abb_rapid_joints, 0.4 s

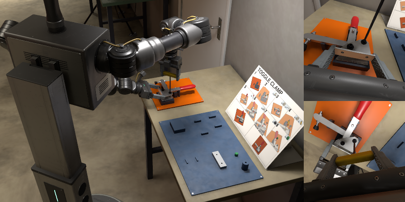R joints 91 32 -109 93 -71 0 -23, 542 -261 1033, 1 0 -100, -10 -99 0, 79. L joints 28 -5 -69 67 4 -21 -153, 528 -210 923, 58 -70 -40, -77 -64 0, 85. Torso joints 912. Camera -900 -823 2086, 71 33 -62, 41 -91 -2
T_ROB_R: MoveAbsJ [91.1,32.2,-109.3,93.1,-71.2,-0.4,-23.4], vmax, fine, tool0;
T_ROB_R: g_MoveTo 79.2;
T_ROB_L: MoveAbsJ [27.8,-4.6,-68.9,67.3,4.5,-20.6,-153.0], vmax, fine, tool0;
T_ROB_L: g_MoveTo 84.8;
Set_torso [912.3];

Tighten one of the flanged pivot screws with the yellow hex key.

T_ROB_R: MoveAbsJ [91.2,32.2,-109.4,93.0,-71.0,-0.2,27.4], vmax, fine, tool0;
T_ROB_R: g_MoveTo 59.7;
T_ROB_L: MoveAbsJ [27.7,-4.6,-68.8,67.5,4.5,-20.8,-153.0], vmax, fine, tool0;
T_ROB_L: g_MoveTo 80.0;
